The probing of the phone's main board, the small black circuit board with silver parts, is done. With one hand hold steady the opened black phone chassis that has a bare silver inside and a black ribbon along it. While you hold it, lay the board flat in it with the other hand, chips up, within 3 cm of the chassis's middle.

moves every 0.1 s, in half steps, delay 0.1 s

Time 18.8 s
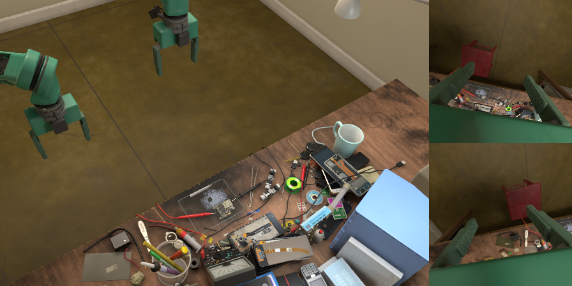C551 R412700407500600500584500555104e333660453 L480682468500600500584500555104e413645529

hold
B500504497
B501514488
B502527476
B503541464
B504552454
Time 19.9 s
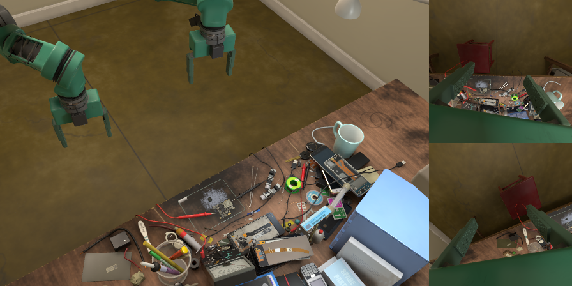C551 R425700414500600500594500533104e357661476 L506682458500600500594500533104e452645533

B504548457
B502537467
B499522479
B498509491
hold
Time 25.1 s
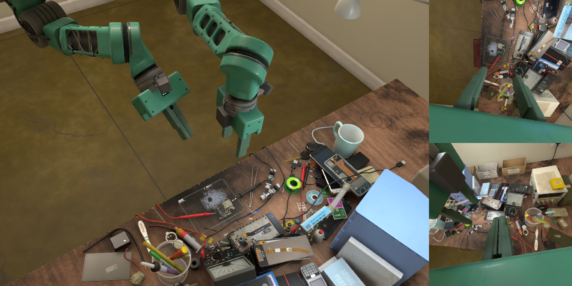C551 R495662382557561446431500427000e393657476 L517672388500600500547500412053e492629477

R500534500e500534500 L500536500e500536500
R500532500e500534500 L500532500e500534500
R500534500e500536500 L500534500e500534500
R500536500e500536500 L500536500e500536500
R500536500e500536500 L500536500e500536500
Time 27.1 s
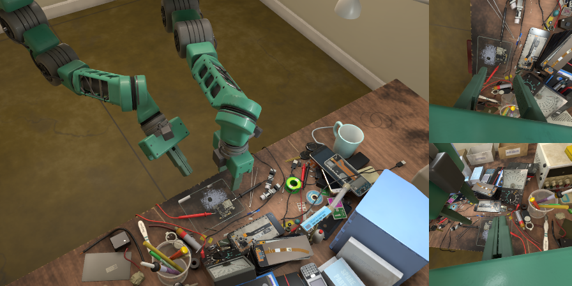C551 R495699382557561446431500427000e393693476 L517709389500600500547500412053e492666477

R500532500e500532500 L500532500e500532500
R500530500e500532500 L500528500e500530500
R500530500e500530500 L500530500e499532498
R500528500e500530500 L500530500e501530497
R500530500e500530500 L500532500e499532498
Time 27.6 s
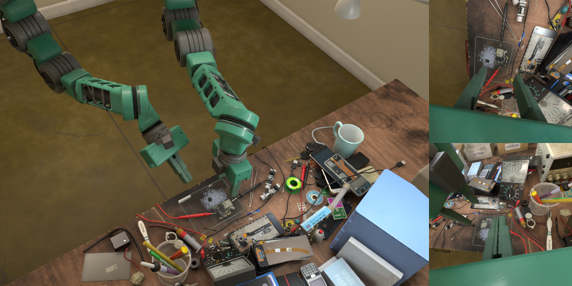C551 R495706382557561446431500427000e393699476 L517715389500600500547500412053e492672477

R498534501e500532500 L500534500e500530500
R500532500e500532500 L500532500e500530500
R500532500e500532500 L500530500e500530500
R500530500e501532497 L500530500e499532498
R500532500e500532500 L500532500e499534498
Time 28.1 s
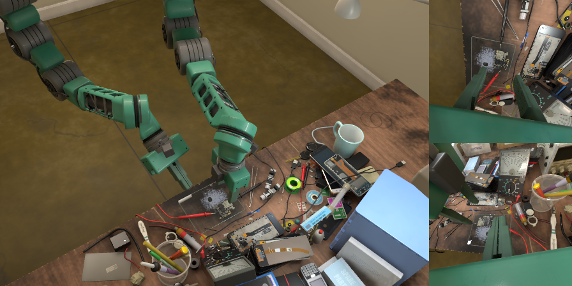C551 R495714382557561446431500427000e393709476 L517724389500600500547500412053e492681477

R500532500e500532500 L500532500e500532500
R500532500e500532500 L500532500e500530500
R500532500e500532500 L500532500e500530500
R500532500e501532497 L500532500e499532498
R500532500e500532500 L500532500e500534500
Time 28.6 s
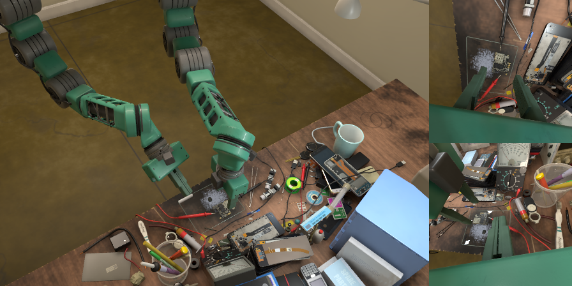C551 R495722382557561446431500427000e393715476 L517732388500600500547500412053e492688477

R500532500e500532500 L500532500e500532500
R500530500e500530500 L500530500e500530500
R500526500e502528499 L500526500e501530497
R500520500e503528497 L500518500e501526497
Re503518497 L500510500e501514497
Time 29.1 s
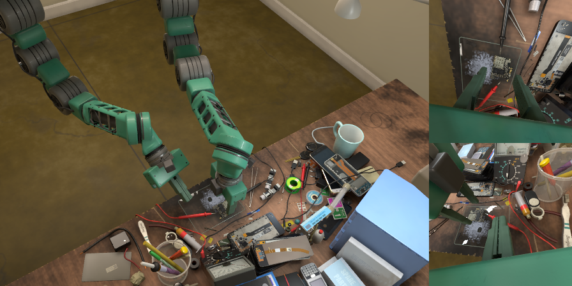C551 R495729382557561446431500427000e393723476 L517739389500600500547500412053e492696477

Re501508497 Le499504498
hold
R500502500
hold
hold
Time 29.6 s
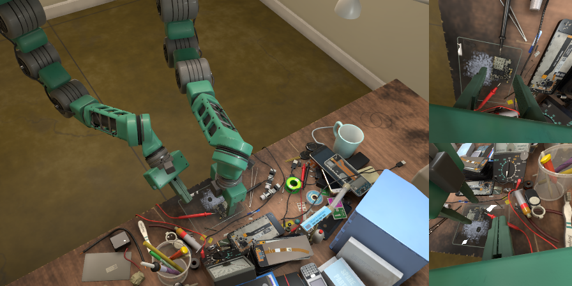C551 R495731382557561446431500427000e393726476 L517740388500600500547500412053e492698477

L500502500
L499506498
L499510496
L498512494
L499512496
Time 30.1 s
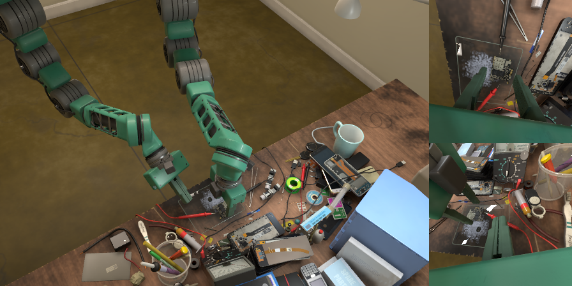C551 R495731382557561446431500427000e393726476 L517742388500600500547500412053e492698477

L499512496499498498500
L499512496
L499512498
L500512500
L502512499
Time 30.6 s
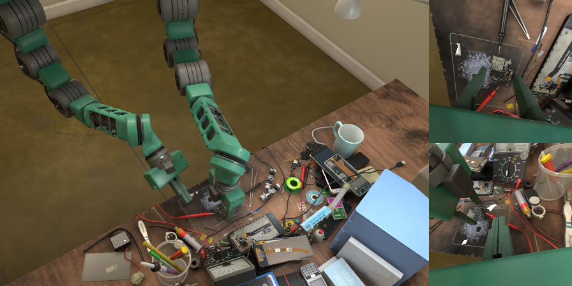C551 R495731382557561446431500427000e393726476 L517745387500600500547500412053e492700477

L500510500
L500508500
L500510500
L500500500
hold
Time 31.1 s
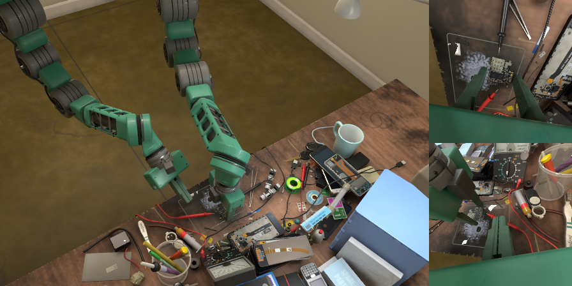C551 R495731382557561446431500427000e393726476 L517746387500600500547500412053e492701477

hold
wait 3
L500502500
L500504500500500500487
hold
hold
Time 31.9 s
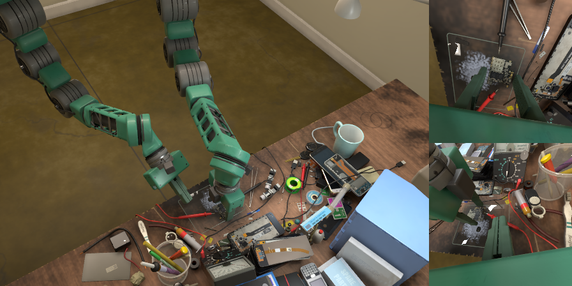C551 R495731382557561446431500427000e393726476 L517746387500600500547500412053e492701477

hold
hold
hold
L500500500500500500491
hold
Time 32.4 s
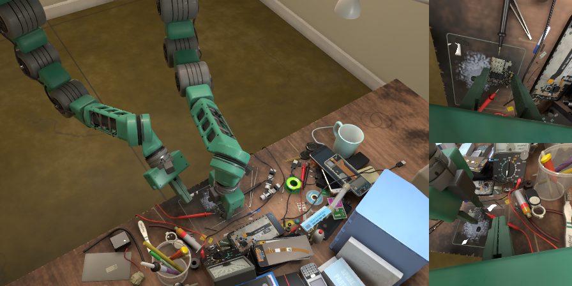C551 R495731382557561446431500427000e393726476 L517746387500600500547500412045e492701477

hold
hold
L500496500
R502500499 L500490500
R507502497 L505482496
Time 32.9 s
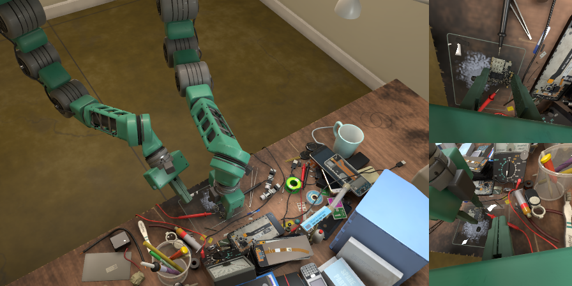C551 R495731382557561446431500427000e393726476 L517746387500600500547500412045e492700477

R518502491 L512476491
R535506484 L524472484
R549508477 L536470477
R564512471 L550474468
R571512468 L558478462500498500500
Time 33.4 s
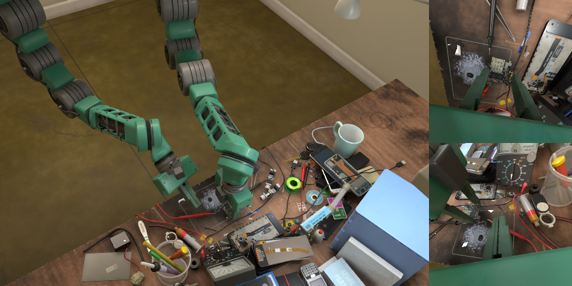C551 R504733377557562446431500427000e400721471 L523739383500600500547500412046e496694471

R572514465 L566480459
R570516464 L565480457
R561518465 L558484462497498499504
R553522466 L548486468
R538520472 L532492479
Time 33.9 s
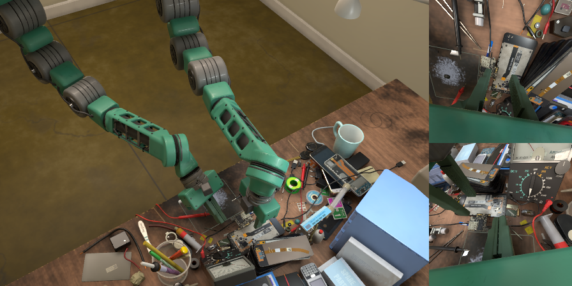C551 R519736369557562446431500427000e410711464 L537735374500600500549500413037e503684462

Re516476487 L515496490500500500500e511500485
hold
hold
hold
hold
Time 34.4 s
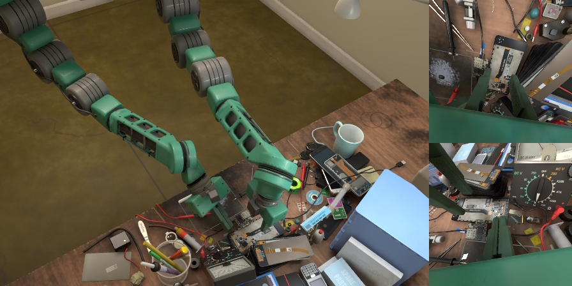C551 R523738367557562446431500427000e414706461 L540735372500600500549500413037e505682459

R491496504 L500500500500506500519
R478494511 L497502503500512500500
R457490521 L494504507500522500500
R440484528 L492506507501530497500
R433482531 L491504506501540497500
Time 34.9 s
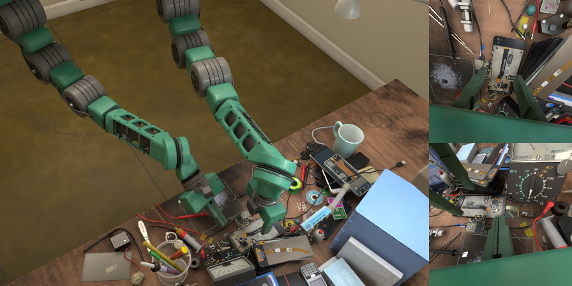C551 R517737369557561446431500427000e411710463 L540735373500600500539500408056e505682460

R434480530 L490508506501546497500e493520509
R449486522 L490506508499550498500e491526510
R465490516 L491508510499550498500e491524510
R483494507 L490504508499550498500
L492506507501548497500
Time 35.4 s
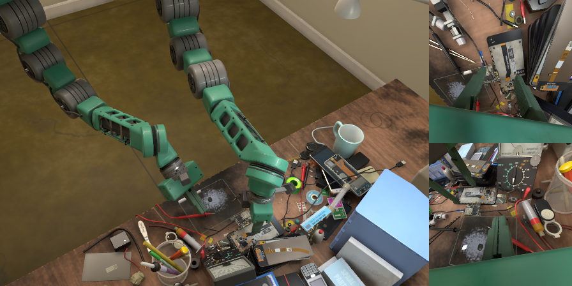C551 R504732375558561446431500427000e400720470 L537737375502600499495500400056e502687462

L492506507501548497500
L490506508501548497500
L490506508501550497500
L488506509501550497500
L490506508499550498500
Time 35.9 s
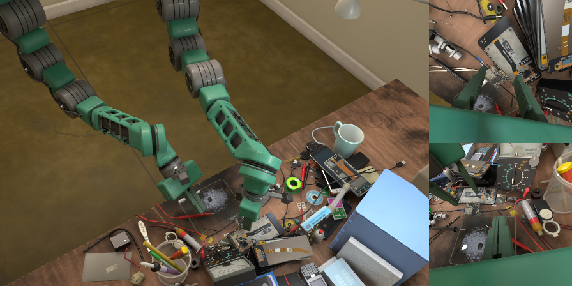C551 R504733375557561446431500427000e400720470 L535738377504600499453501411056e500690465

L490506508499548498500
L490506508501548497500
L488506507501548497500
R500500500 L490506506501544497500
L491506506500538500500e495512510
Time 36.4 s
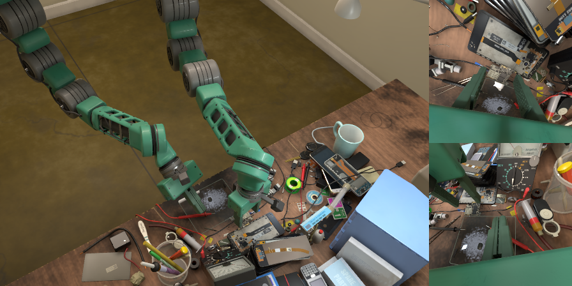C551 R504733375557561446431500427000e400720470 L532739379506600497422502438056e498692469

L495504504500528500500e498512507
L497502503500518500500
hold
hold
L500500500500500500500
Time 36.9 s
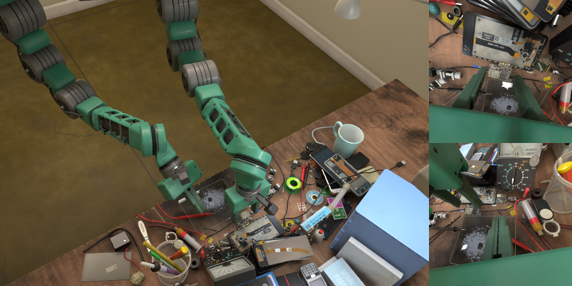C551 R504733375557561446431500427000e400720470 L531740379505600496413502450056e498694470

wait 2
L502502499
L503506501
L503510501501502502500
L501512502
L501512502499502503500
L501514502499502503500
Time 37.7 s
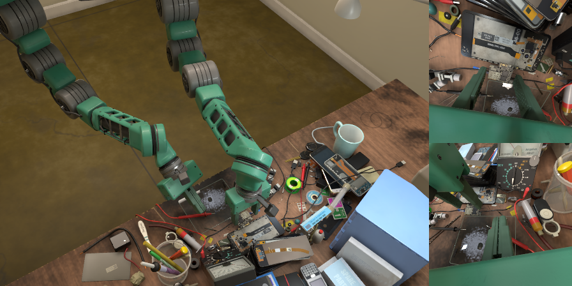C551 R504733375557561446431500427000e400720470 L531742380504600496413502451056e498694470

L503514501
L502512499
L501510497
L499508498
L500506500
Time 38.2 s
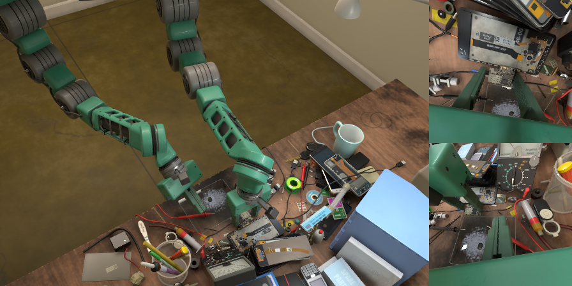C551 R504733375557561446431500427000e400720470 L532745380503600496412500452056e498696470

L500504500
L500504500
hold
L500502500500500500487
hold
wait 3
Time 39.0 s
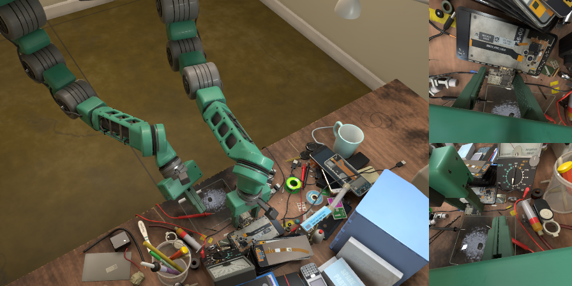C551 R504733375557561446431500427000e400720470 L532746380503600496412500452055e498696470

hold
hold
hold
L500498500500500500492
hold
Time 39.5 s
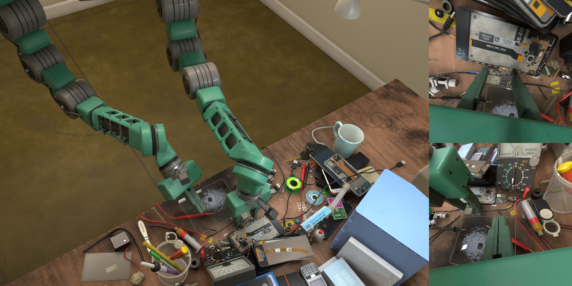C551 R504733375557561446431500427000e400720470 L532746380503600496412501452048e498696470

hold
hold
R507502497 L500496500
R517504495 L500490500
R534506489 L505480496
R547506484 L512472491503500501500
